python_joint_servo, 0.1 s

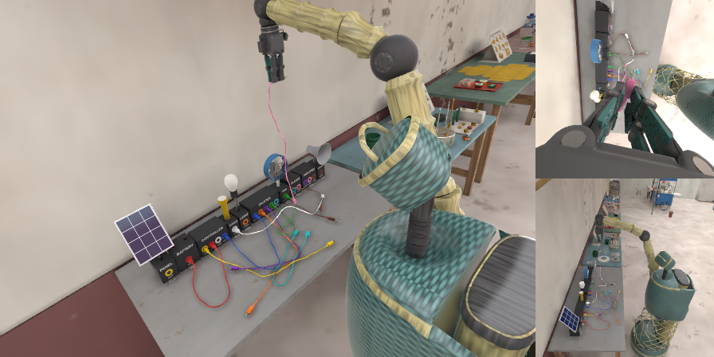R joints 161 3 4 58 -5 -104 102, 728 -238 693, -1 -1 -100, -98 18 0, 12. Torso joints 548. Base. Camera -153 532 976, 68 -51 -52, -66 -74 -14
arm.servo_j([2.814, 0.054, 0.068, 1.006, -0.082, -1.817, 1.783])
arm.gripper.move(0.012)
torso.move(0.548)
base.move(0.000, 0.000, 0.000)

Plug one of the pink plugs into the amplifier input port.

arm.gripper.move(0.000)
